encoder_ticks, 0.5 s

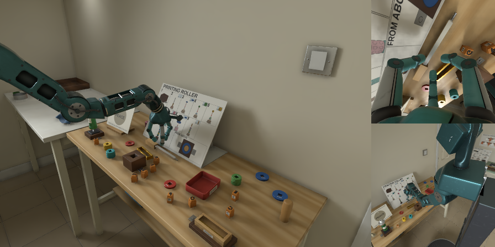R joints 25 36 62 7 -58 169, 593 -230 849, 0 0 -100, -96 27 0, 38, tips 0 -28 152, 24 14 153, -24 14 153. Torso joints 701. Base. Camera -165 -779 1351, 80 44 -41, 49 -87 2
2337,2456,2752,2131,1384,3967,38,0,-28,152,24,14,153,-24,14,153,701,0,0,2048

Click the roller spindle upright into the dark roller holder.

2337,2456,2767,2130,1368,3969,38,0,-28,153,24,14,153,-24,14,153,688,0,0,2048
